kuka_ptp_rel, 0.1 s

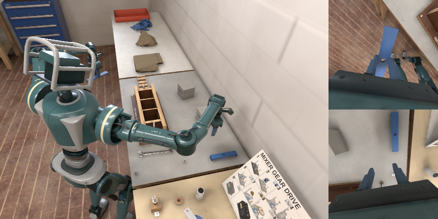R joints 121 86 -119 81 -88 92 40, 385 -584 191, 0 1 -100, -71 -70 -1, 52. L joints 113 49 -115 88 -75 84 15, 511 297 217, 0 0 -100, -34 -94 0, 29. Torso joints 420. Base. Camera -436 -688 1065, 66 32 -68, 44 -90 1

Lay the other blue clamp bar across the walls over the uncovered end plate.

R: PTP_REL {A1 -3.39, A2 -1.73, A3 -0.95, A4 -6.27, A5 2.31, A6 -3.50, A7 -3.61}
L: GRIP(0.7)
